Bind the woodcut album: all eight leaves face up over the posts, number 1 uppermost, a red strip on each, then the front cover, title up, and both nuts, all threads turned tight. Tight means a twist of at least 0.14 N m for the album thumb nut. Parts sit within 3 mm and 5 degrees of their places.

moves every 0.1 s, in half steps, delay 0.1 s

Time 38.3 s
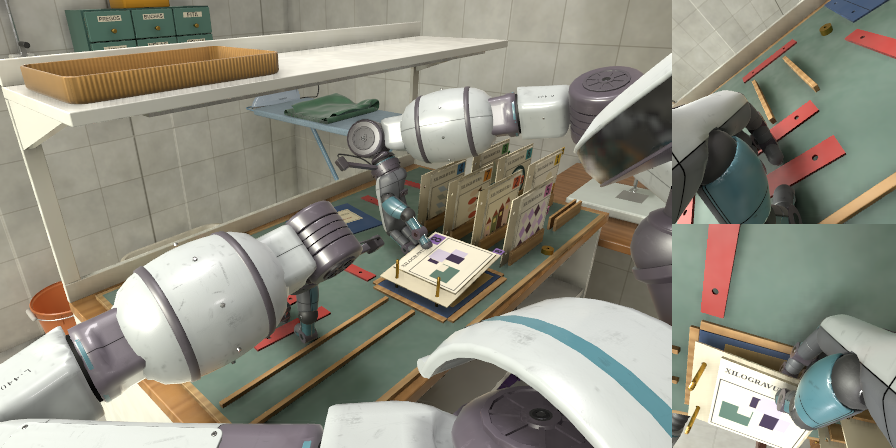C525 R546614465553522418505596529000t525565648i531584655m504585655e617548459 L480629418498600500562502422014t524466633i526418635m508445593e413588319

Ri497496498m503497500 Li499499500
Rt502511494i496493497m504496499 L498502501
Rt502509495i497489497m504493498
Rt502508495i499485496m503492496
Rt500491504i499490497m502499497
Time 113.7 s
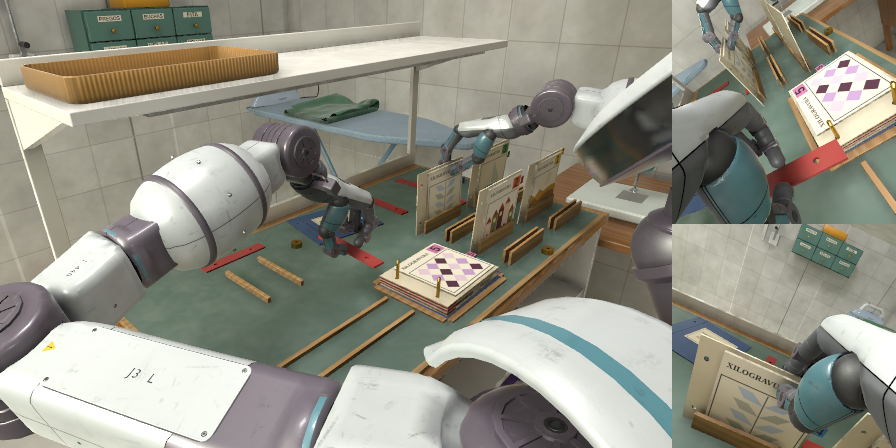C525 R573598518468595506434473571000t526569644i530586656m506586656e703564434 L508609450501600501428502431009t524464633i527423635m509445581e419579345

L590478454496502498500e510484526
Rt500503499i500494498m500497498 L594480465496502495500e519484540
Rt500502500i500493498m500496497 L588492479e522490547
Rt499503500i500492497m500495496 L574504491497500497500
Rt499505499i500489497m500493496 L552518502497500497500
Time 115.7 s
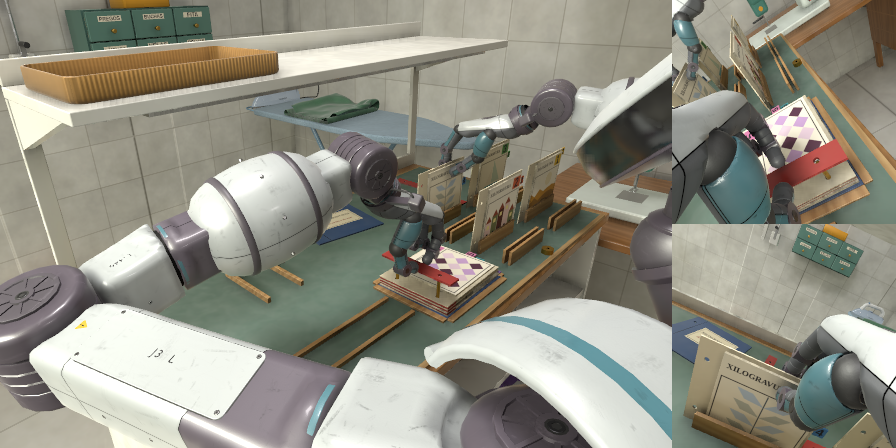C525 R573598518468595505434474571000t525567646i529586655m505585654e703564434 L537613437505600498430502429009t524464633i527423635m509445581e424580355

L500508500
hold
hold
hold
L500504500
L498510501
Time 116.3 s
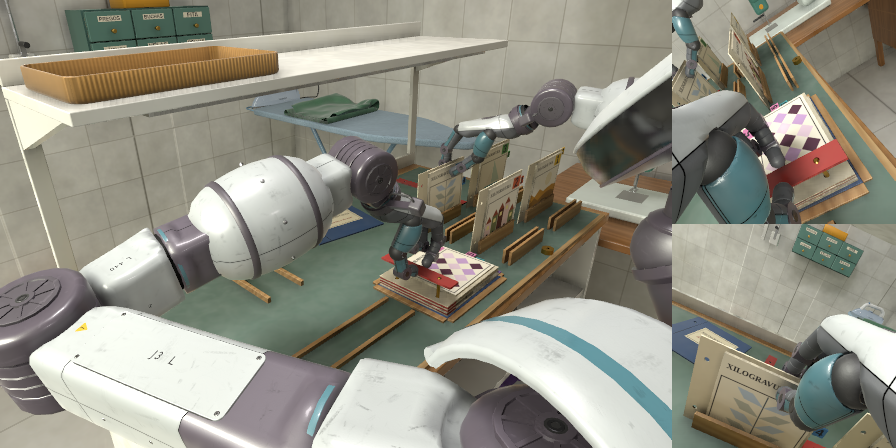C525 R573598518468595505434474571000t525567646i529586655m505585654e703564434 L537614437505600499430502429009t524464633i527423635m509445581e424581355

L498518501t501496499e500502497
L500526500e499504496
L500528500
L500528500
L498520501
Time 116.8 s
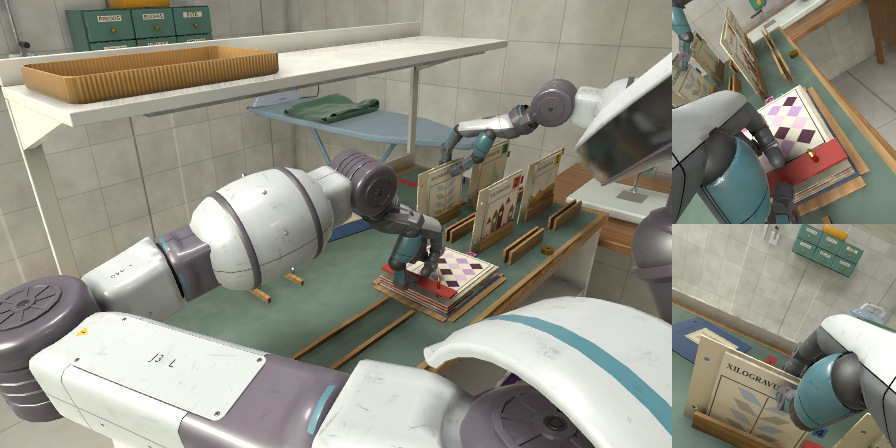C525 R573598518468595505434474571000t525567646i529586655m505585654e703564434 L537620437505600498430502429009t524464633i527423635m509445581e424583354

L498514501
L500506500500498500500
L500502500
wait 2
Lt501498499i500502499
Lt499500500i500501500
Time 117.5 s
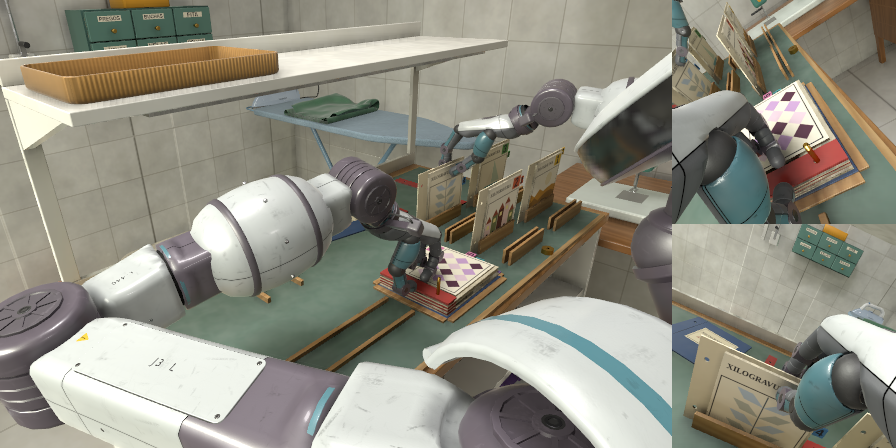C525 R573598518468595505434474571000t525567646i529586655m505585654e703564434 L536622438505600499430502428009t524464634i527423635m509445581e423584353

Lt500501500i500499500
hold
Lt500502500i500498500
Lt500502500i500497500
Lt500503500i499496500
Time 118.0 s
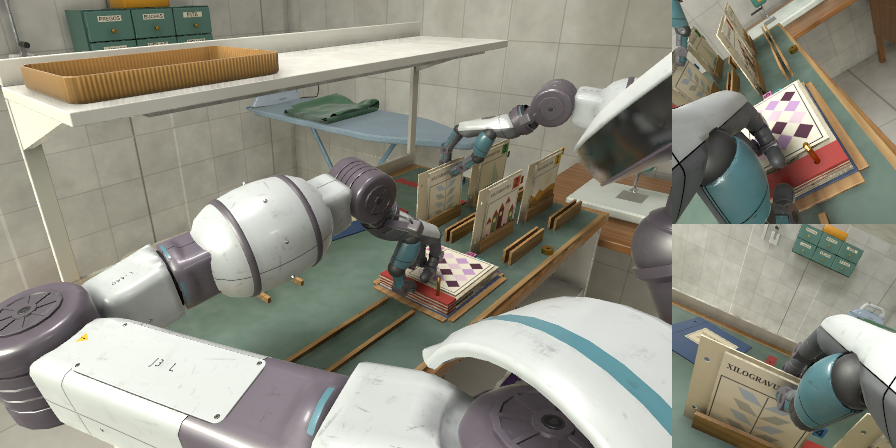C525 R573598518468595505434474571000t525567646i529586655m505585654e703564434 L536622437505600499430502428011t524465634i527422635m509445581e423584353

Lt500501500i499496501
Lt500501500i499496501
hold
R500498500 L500498500
R500492500 L500494500
R497478500 L500480500
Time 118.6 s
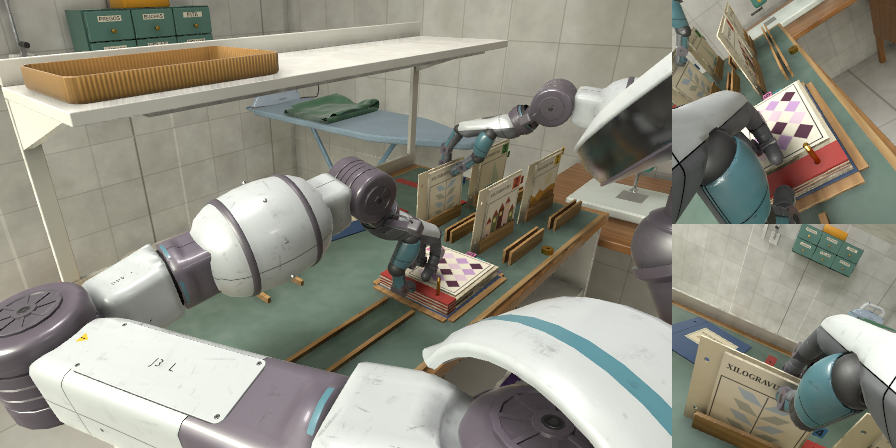C525 R573597518468595505434474571000t525567647i529586655m505585654e703564434 L536621437505600498430502428015t524467633i526417635m509445581e423584353

R496462498499500498500 L500462500m500501505
R487452488496500495500 L494446502500498500500t500499500i500501500m500500507
R473448476491500492500t502507494i501494499m501498501e472468517 L484440509500492500500m500501509
R454450460485500486500t503509491i501491498m502497501e459458526 L466450516500484500500m500500507
R438456448481500482500t503511489i502487497m502497501e444454530 L447466525500476500500m500500505e489472478
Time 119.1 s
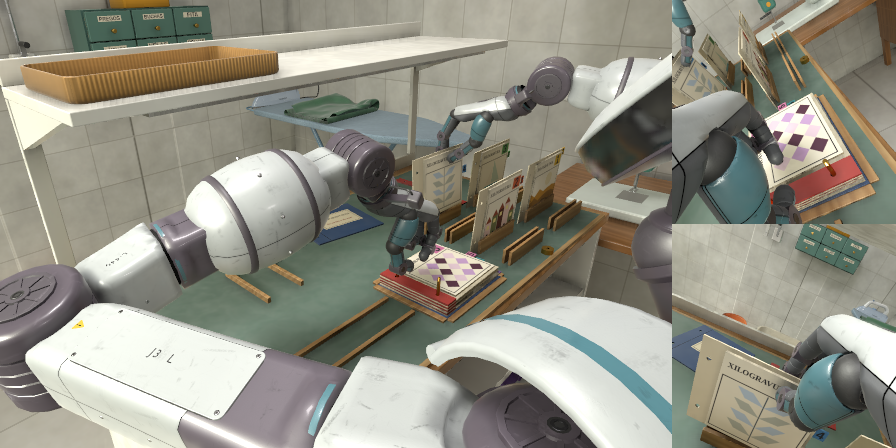C525 R570587514472596501433480572000t526567646i530586655m505585655e700560436 L534610439505600499433502425014t524466633i526418635m509446589e423579354

R429466437477498480500t503514488i501484496m502495500e434454537 L433484530500468503500
R427470431476498479500t502517489i500484496m500495499e425448536 L424496535500464503500
R430474426476500479500t500516493i498485496m499495497 L422504536501462502500m500500501
R433474423476500479500 L422506536501462502500
R440480419475498477500e420456527 L421510534500462503500
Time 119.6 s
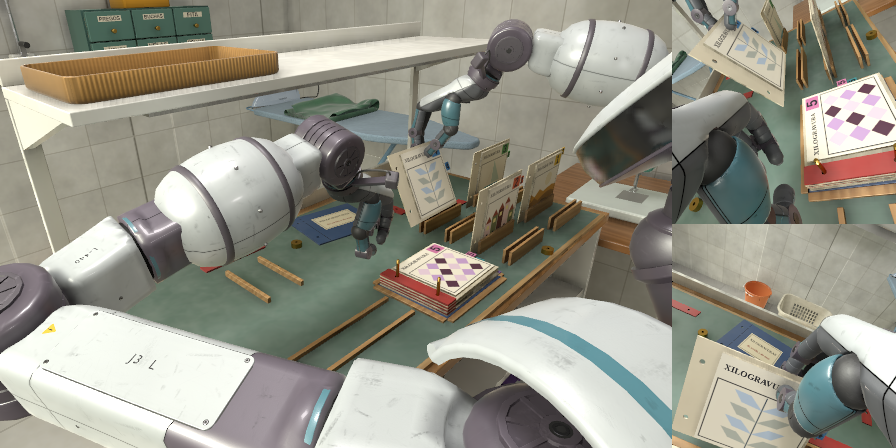C525 R551578494492597478432510572000t526567644i531585655m506585655e678545447 L514607448504600500462501407014t524466633i526418635m509446593e419575346

R445486416475498477500t502515492i498495499m499499498e423456522 L422510536500462503500
R453496413473498476500t503514492i498492499m499497498e428462518 L422510536501462502500
R466508413472498477500i498488498m499496498e437474516 L422510536501462502500
R479516415472498477500t502511495i500484497m500493498e450484512 L422512536500464503500
R493524419472498477500t502509496i500483496m501492498e458490510 L424512537501462504500
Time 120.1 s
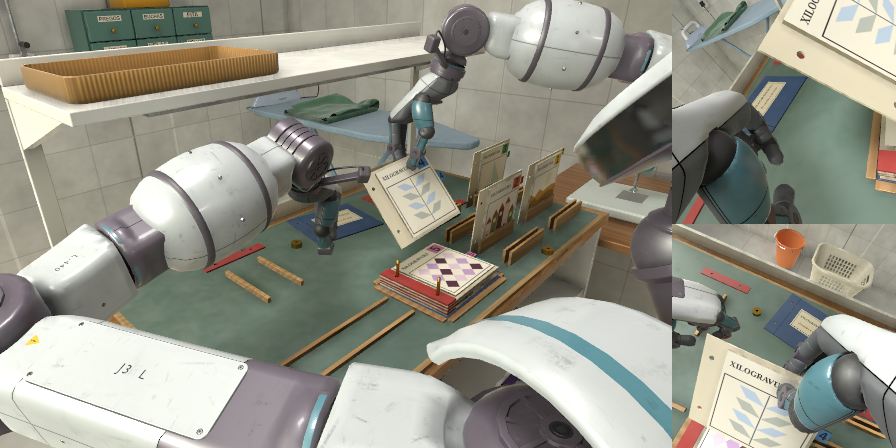C525 R541577472510590458435538566000t526569644i528588656m505585654e664537451 L495610457503600500493501400014t524466633i526418635m509446593e418575343

R505532427472498474500t502509496m502491498 L425512536501462504500
R517538435472500474500 L425512536500462503500e501496504
R528544444472500477500 L422512536500462503500
R540550454472498477500 L424508537501462504500
R545552466470498475500e501524507 L424508537501464504500
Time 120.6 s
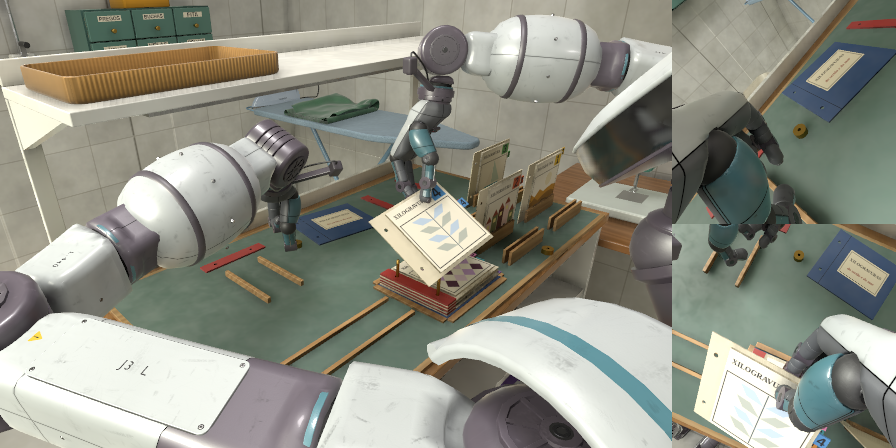C525 R545585453529573438447566552000t527568645i528587656m506582654e656538453 L474613466501600501527500404014t524466633i526418635m509446593e418574343

R547552478470498475500e498522507 L424506537500464503500
R542550493472498477500 L422506536500462503500
R533550511472498477500 L424502537501462504500
R515548529473500476500 L431508536501466504500e511494525
R494542548475500477500 L440516531500470503500
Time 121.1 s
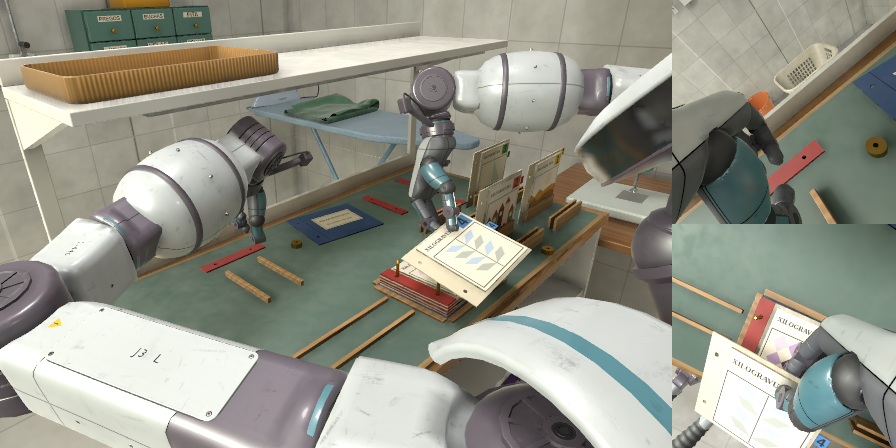C525 R556597450543547423463587532000t527568645i528587656m506582654e655545455 L454614476499600501558501418014t524466633i526418635m509446593e420574348

R475532559479498482500 L455526521500478503500
R463524561481498485500 L472536514501486502500
R464516550487498488500e421516510 L487534506501494502500
R474510534493498492500e443506505 L497524503
R486502517497498497500 L502514499
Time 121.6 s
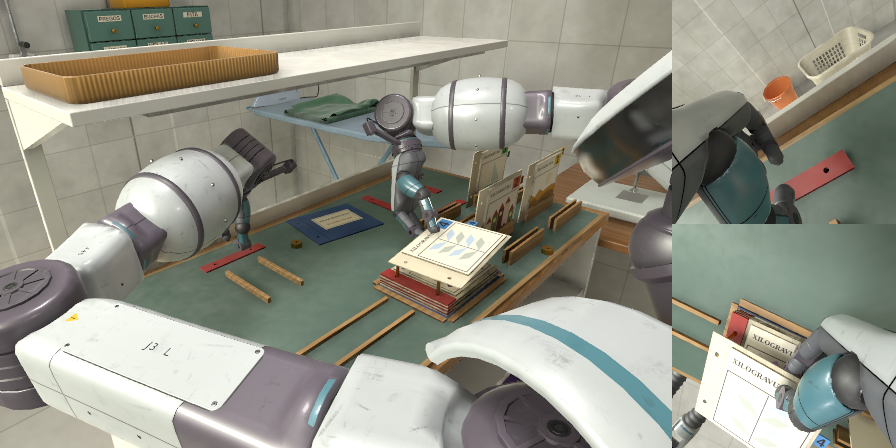C525 R549603463549526417477596516000t527568645i528587656m506582654e635552460 L445621481498600500569501427014t524466633i526418635m509446593e422576352

hold
hold
R501500502
hold
R498502501 L500502500
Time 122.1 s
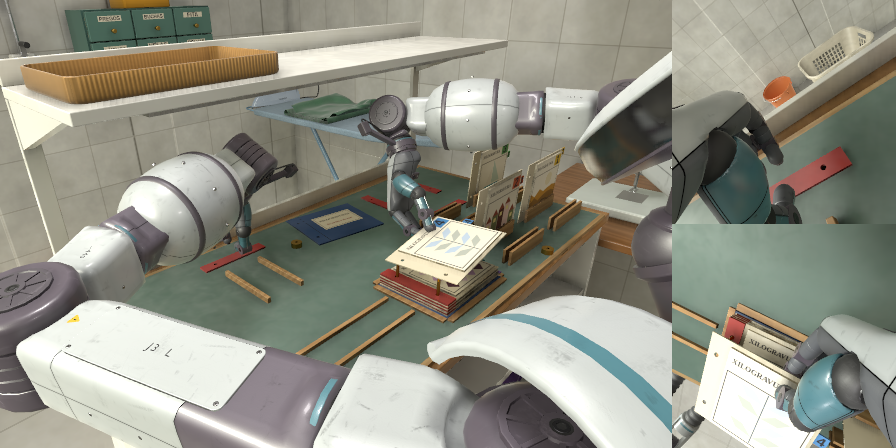C525 R549603465550525417477596515000t527568645i528587656m506582654e631553460 L445622480498600501569502427014t524466633i526418635m509446593e422577352

R498504501500502503500 L500506500
R500506503497502508500 L500514500
R502510506494504511500 L500520500
R504514507493506514500 L502524499
R502516506495506512500 L500522500
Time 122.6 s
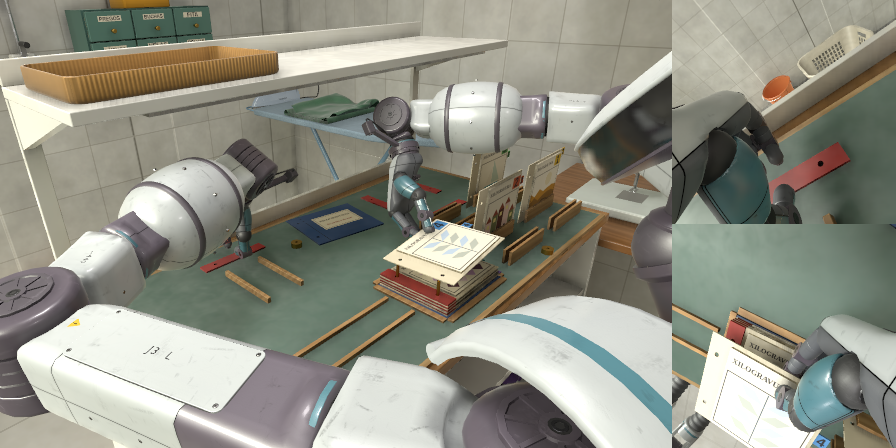C525 R548605466546525415472595513000t527568645i528587656m506582654e633555461 L445625480498600501569502427014t524466633i526418635m509446593e422578352

R501512502498504507500 L500518500
R500510500501502502500 L500510500
R497506500504500499500
R497504500505500496500
R499502498
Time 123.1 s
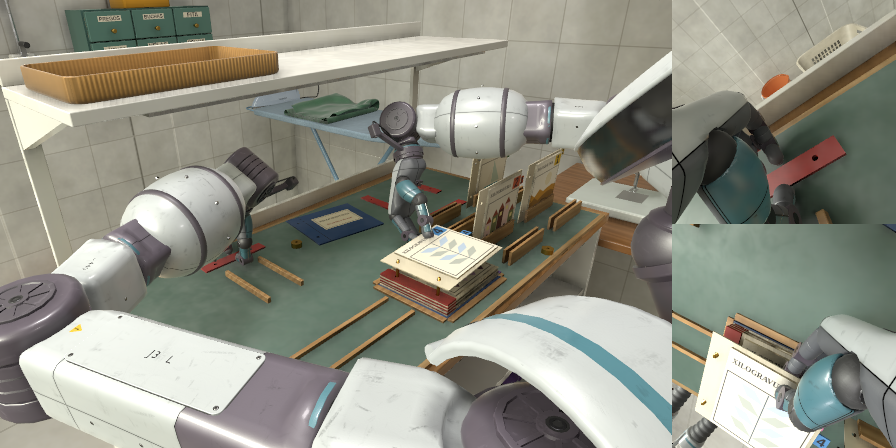C525 R548608466543528414468594514000t527568645i528587656m506582654e636558461 L445629480498600501569502427014t524466633i526418635m509446593e422580352

hold
hold
hold
R500500500502500499500
R499500498503500497500
R497500497506500492500
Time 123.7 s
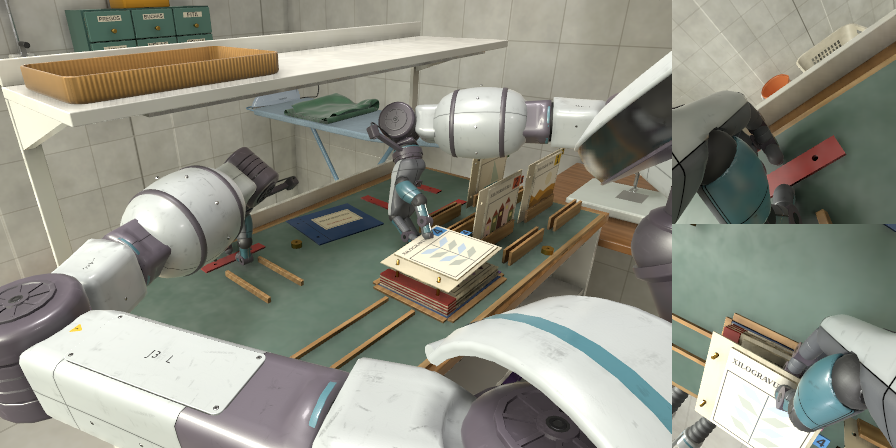C525 R548608466544528414469594515000t527568645i528587656m506582654e635557461 L445629480498600501569502427014t524466633i526418635m509446593e422580352

R496502495509500489500e486482499
R496502495511500488500
R498502494509500489500
R498500494508500493500m499504500
R497500497505500496500t500511494m498505500
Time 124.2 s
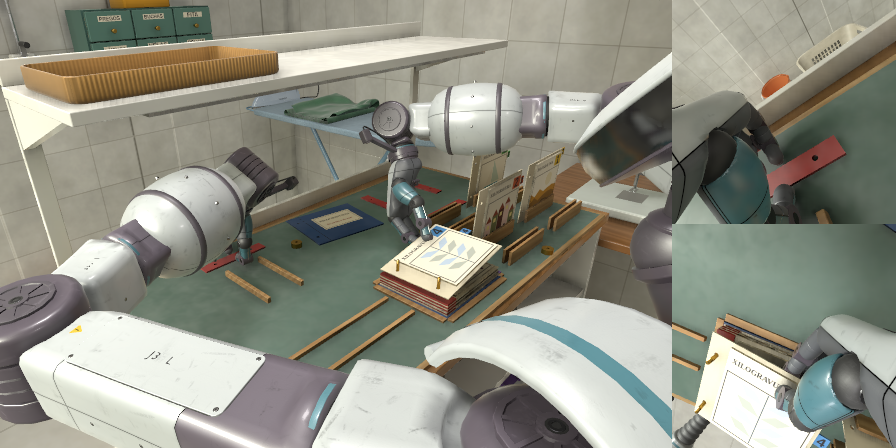C525 R548609465546531417478595523000t527567646i528587656m506582654e632553460 L445629480498600501569502427014t524466633i526418635m509446593e422580352

R499502498503500497500t499511494m498506500
hold
R500502500 L500502500
Rm501504501
hold
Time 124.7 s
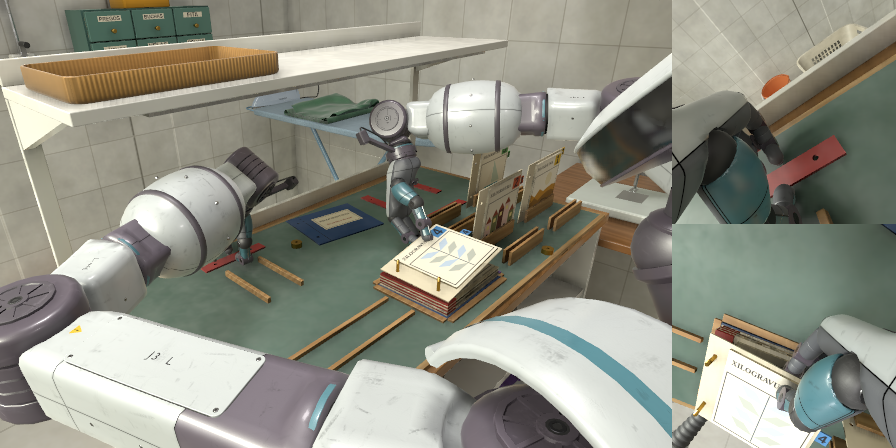C525 R548609465547532418480595525000t526568645i528587656m505585654e632552460 L445629480498600501569502427014t524466633i526418635m509446593e422580352

Rt497486506i503504499m500504500
Rt494466511i505508499m499507500
Rt493464510i506508499m498509499
Rt495472506i502505499m497512500
Rt500499500i498498500m497513501
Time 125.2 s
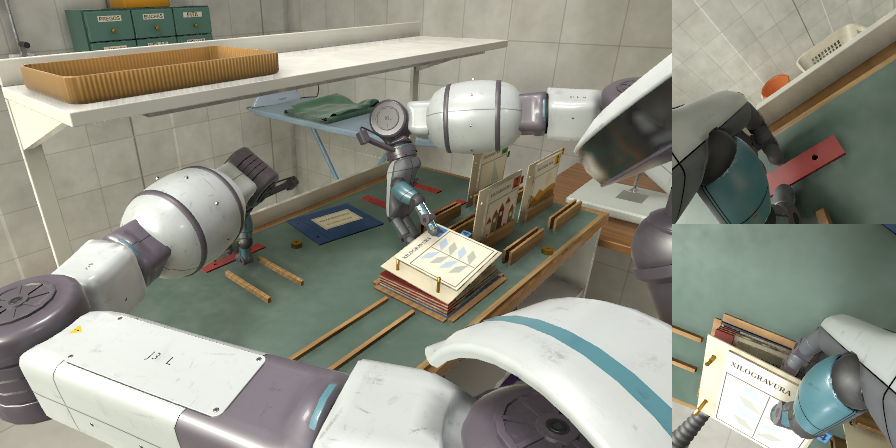C525 R548608465547532418480595525027t521541655i533594655m505585653e632552460 L445629480498600501569502427014t524466633i526418635m509446593e422580352

Rt502511498i497496500m498514502
Rt502514498i497496501m500514504
Rm502511503
Rt501504499m503508503
Ri500497499m503506503
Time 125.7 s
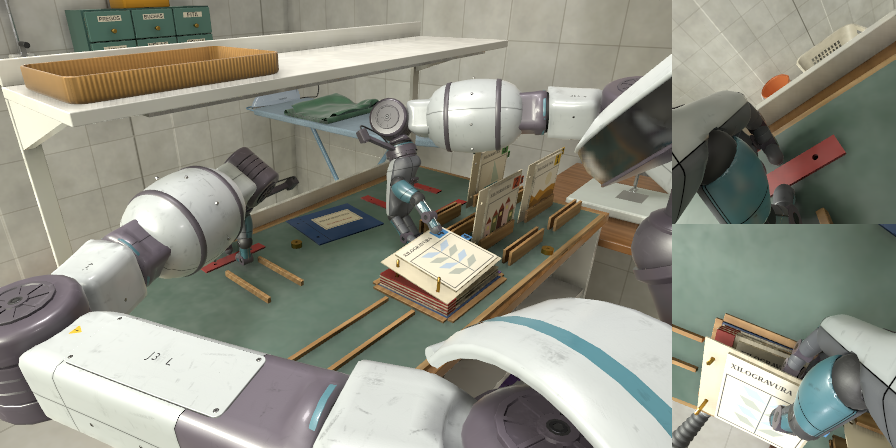C525 R548608465547533418480594526025t521545654i530591655m504590654e632552460 L445628480498600501569502427014t524466633i526418635m509446593e422580352

Ri500497499m503505503
Ri500498499m501504502
Rm499504500
Ri500501500m497504498
Rm495505497 L500502500
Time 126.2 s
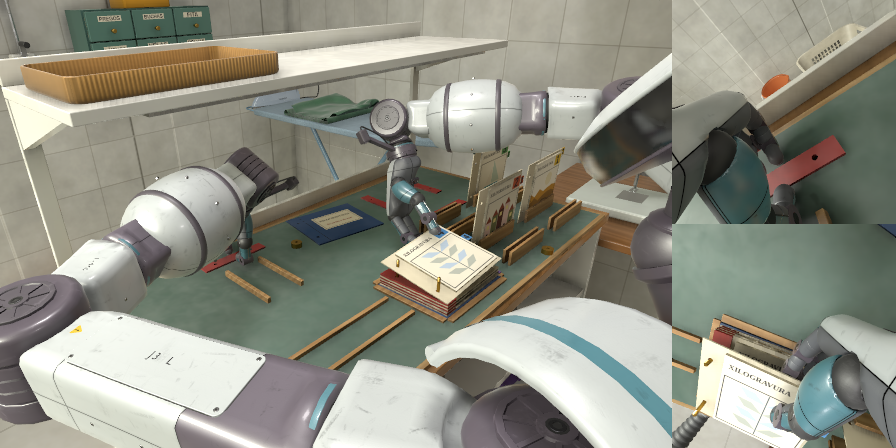C525 R548608465547533418480594526021t522547653i530589654m506587656e632552460 L445629480498600501569502427014t524466633i526418635m509446593e422580352

Ri500501501m495506497 L500504500
Rm495507499
Rm498509502
Rm501509504
Rm505506504
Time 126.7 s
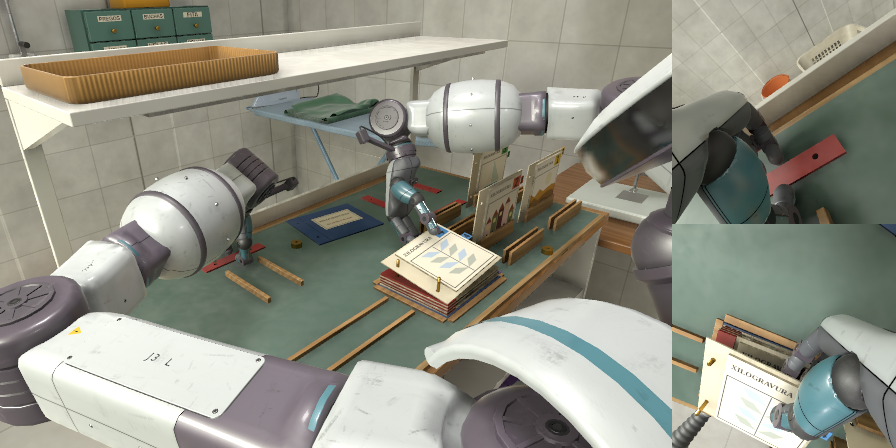C525 R547608465547533418479594526021t522547653i530590655m502587651e632552460 L445629480498600501569502427013t524466633i526418635m509446593e422581352

Li500499500
Rm505504503
R499506498m504505503 Lt500499500i500501500
R496506501m502505503 L498502501t500495500i500504500
R492506507497502500500m498506501 Le501492504
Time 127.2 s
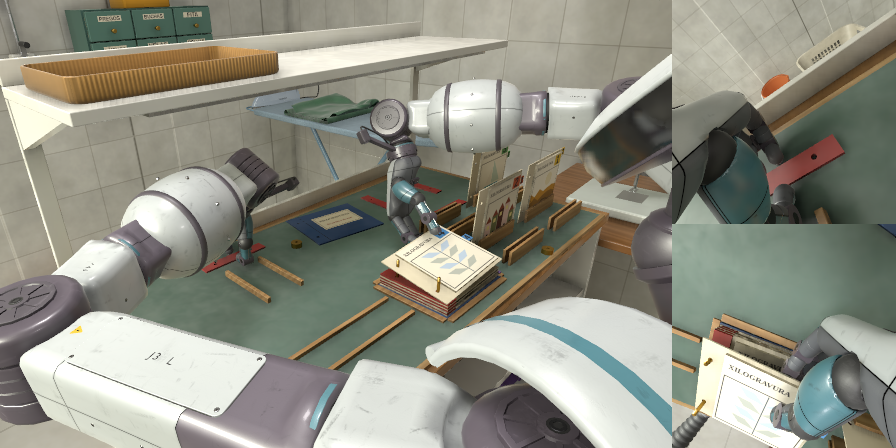C525 R548608465546533418480594526021t522547653i530590655m508587655e632552460 L445629480498600501569502427013t524466633i526418635m509446593e422581352

R486504515497506500500m494506500 Li500505500
R479504524497508500500m494507498 Li500504501
R474502531498510501500m494508497e474506501 Lt500501499i500501499m500500499
R474500534498514501500m496505497e476500500 Lt500499498i500502498m500500496
R478488530497516503500i500499499m501497499 L500502500
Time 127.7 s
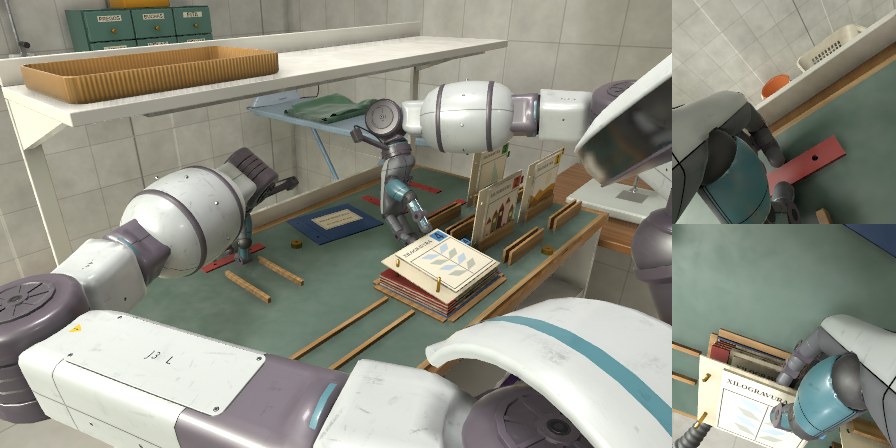C525 R542608470541532414481595526025t522547653i530590655m501594653e626553461 L445629480498600501569502427009t524463634i526422635m509446592e422580352

R489480521497518505500m504493501 L500498500t501496499i501504499m500500496
R508476501498516507500m505493502 L502486499m500500496
R533480479501510507500t500501500m503497501 L504476499m500500496
R557484458502504509500m502500501 L516466494498506501500m500500496
R574486448504498507500e604484486 L526462488497512500500m500500496e499492498
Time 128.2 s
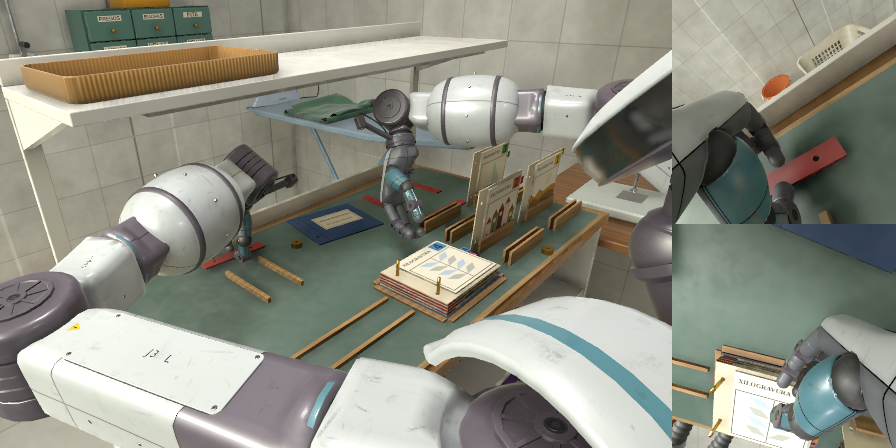C525 R542604471529532410481594527021t522547653i530589654m505588654e633553460 L445627480498600501569502427009t524463633i527422635m509445586e422579352

R580474451507494508500 L544464480499520498500m500500496e491480484
R576456460511492509500 L559470473500528497500
R567434476512490511500 L569474469502534499500
R559418494513490512500 L576478468500536497500
R547410514515488514500e546460476 L576480468500538497500
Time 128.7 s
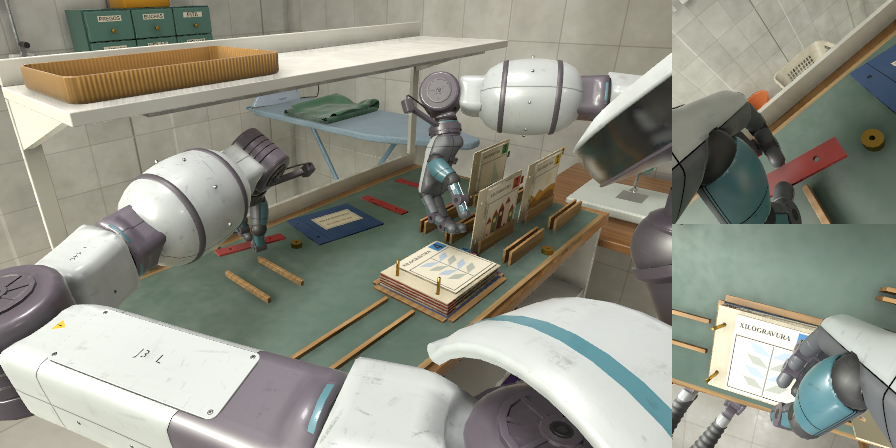C525 R562595461530541414471590533021t522548653i530589654m506588654e658547455 L458618475499600501552501415009t524463633i527422635m509445581e420576348

R542406530515486514500e531458478 L577482467497538497500
R537410542517484514500e520466483 L577480467499538496500e495490488
R535418555519484515500e517474486 L577480467499538496500
R533432565520484517500e514480488 L576478468500538497500
R530446567523482520500e513486491 L576480468500538497500
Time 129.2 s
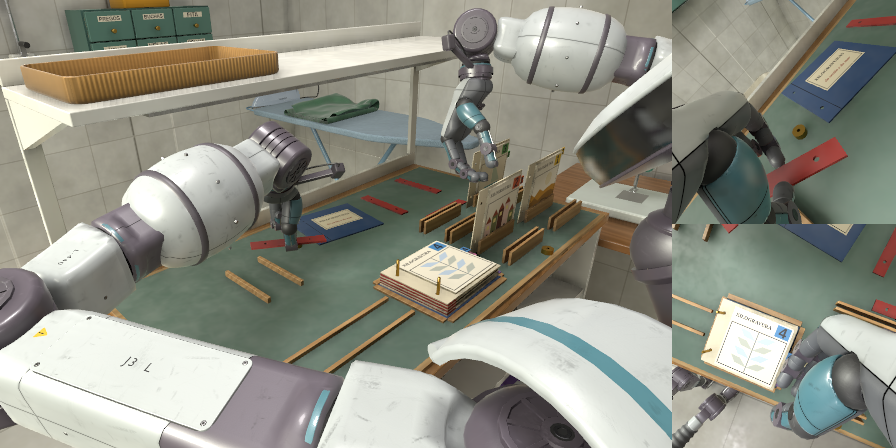C525 R574571472533560427453577543021t522548653i530589654m506588654e668537449 L480612465500600501517500401009t524463633i527422635m509445581e419574344

R528466566523480520500e519498491 L577482467497538497500
R527478561523480520500e523502490 L579482468497538497500
R527496556523480520500 L579484468499536496500
R524504548524480521500 L577484467499536496500
R521514543524482521500 L577486467500538497500
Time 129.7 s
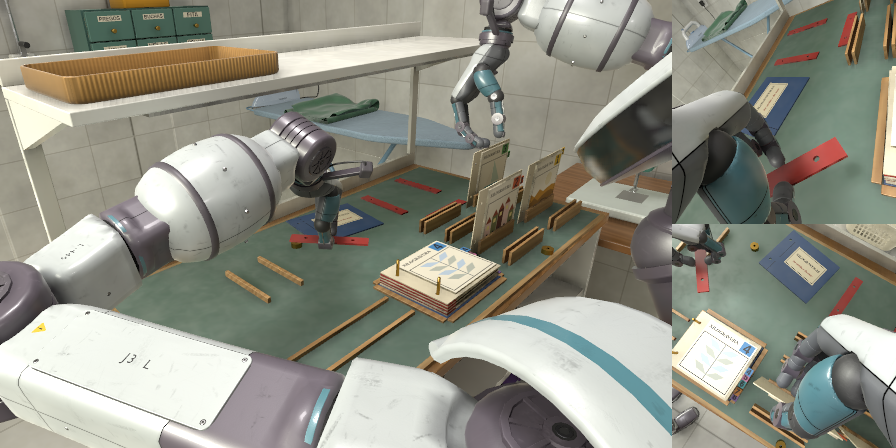C525 R581565487532578446434559547021t522548653i530589654m506588654e672538447 L499608457502600500486500401009t524463633i527422635m509445581e419573345

R519518540524482521500 L577488467500538497500
R517522538524480521500 L577490467499538496500
R516522537524480521500 L577494467497538497500e511500525
R517524535524482521500 L576496465499538498500e512498526
R518524532524482521500 L576496465500538497500
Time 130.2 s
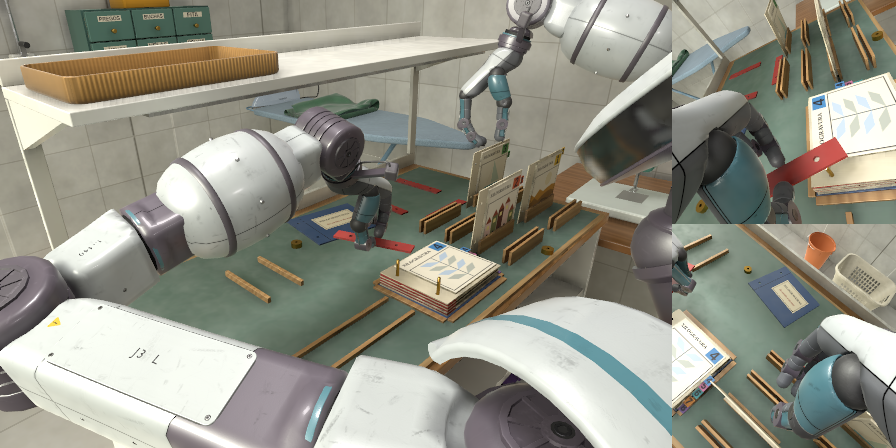C525 R585571500521594472415532543021t522548653i530589654m506588654e685547444 L521605447503600499450500413009t524463633i527422635m509445581e422573351

R516522531524482521500 L570502468499534496500
R515524529524482521500e544528477 L563508472497530497500
R515522527521482521500 L547516480499522498500
R513518521517484517500 L531522486499516498500
R509512513513490512500 L515518492
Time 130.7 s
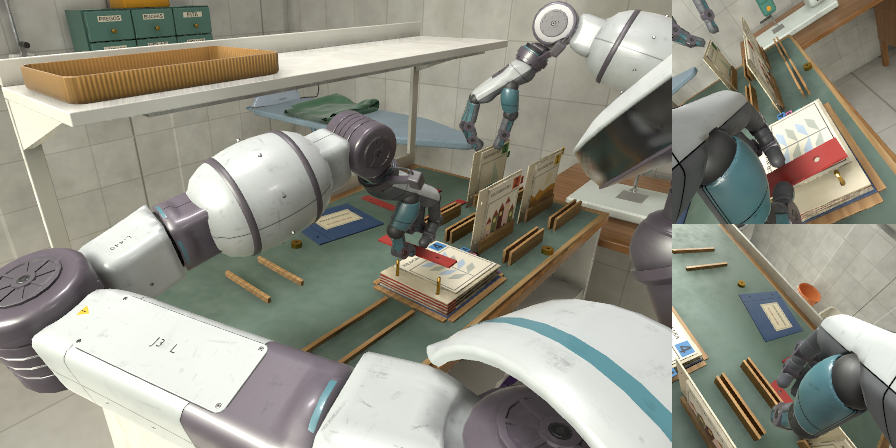C525 R589577508507600493406509533021t522548653i530589654m506588654e694553439 L536606440504600498430501428009t524463633i527422635m509445581e425576357

R505506509508494509500 L503516497e502502499
hold
hold
hold
hold
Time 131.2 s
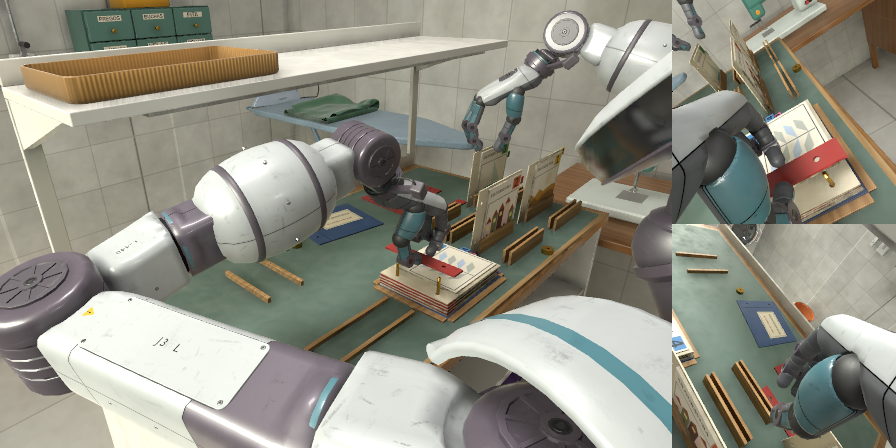C525 R590578510500600499404500528021t522548653i530589654m506588654e697555438 L538609439504600497428501431009t524463633i527422635m509445581e425577357

L497502500
R500500500 L496504498
L495508497
L493512495
L493514495
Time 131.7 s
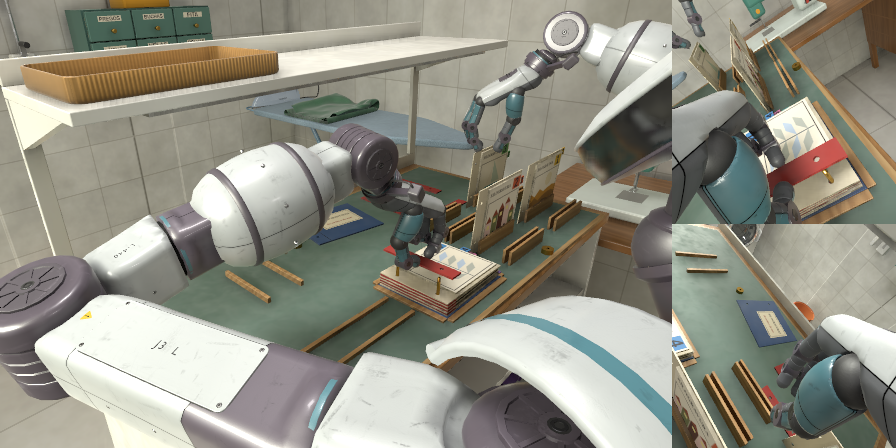C525 R590578511500600499404500528021t522548653i530589654m506588654e697555438 L537611438504600497428501431009t524463633i527422635m509445581e425578356

L496514495
L497514497
L499510498
L500506500
L500504500
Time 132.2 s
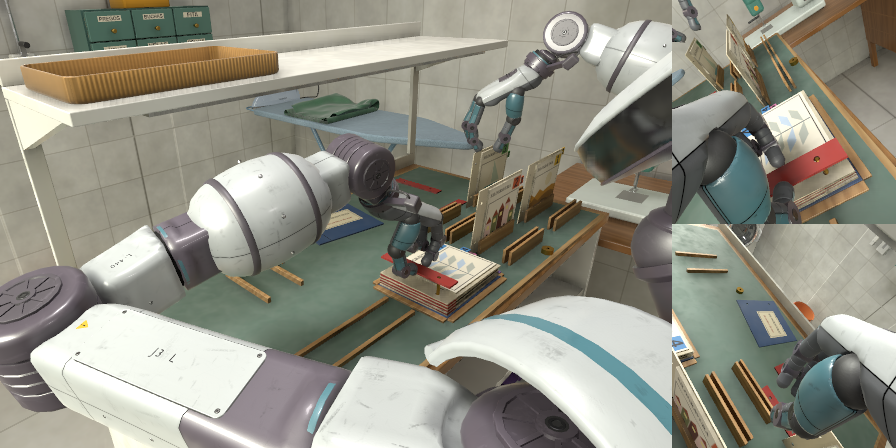C525 R590578511500600499404500528021t522548653i530589654m506588654e697555438 L536613438505600497428501431009t524463633i527422635m509445581e424580355

hold
hold
hold
L500504500
L500508500
L500514500
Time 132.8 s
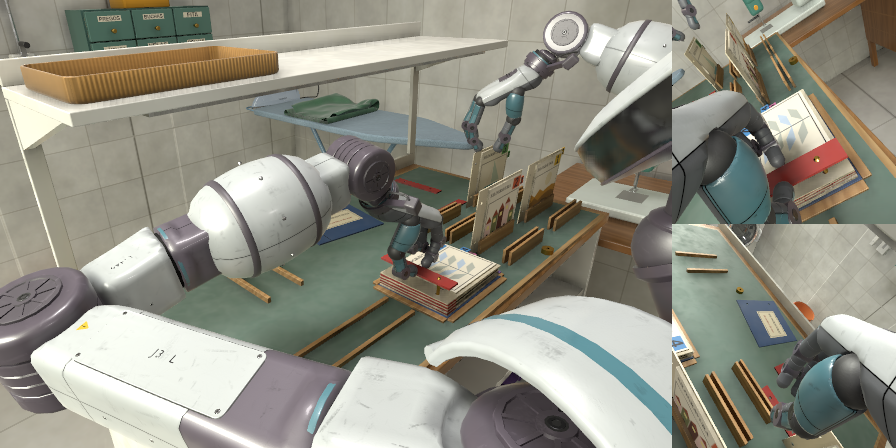C525 R590578511500600499404500528021t522548653i530589654m506588654e697555438 L536614438504600497428501431009t524463633i527422635m509445581e424580355

L500520500
L500524500499500498500
L501522502
L500516503
L500510500
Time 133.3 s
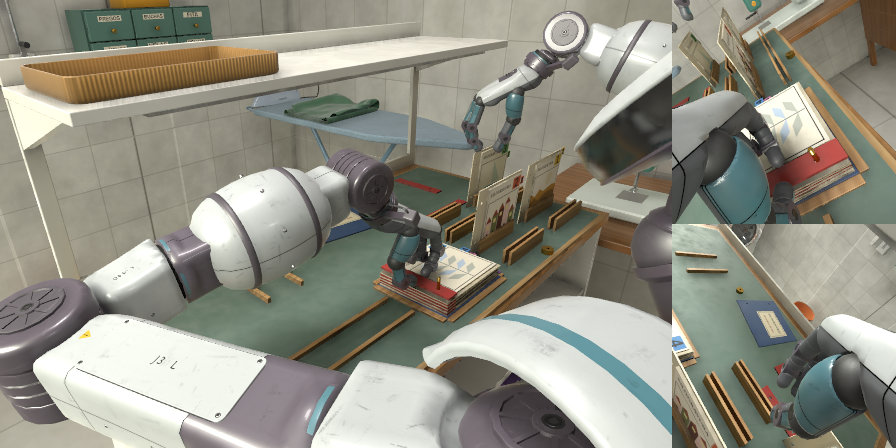C525 R589578511500600499404500528021t522548653i530589654m506588655e697555438 L536620438505600497428501431009t525463634i527423635m509445581e424584354

hold
hold
Lt500497499i500502499
Lt500499500i500501500
Lt500501500i500499500
hold
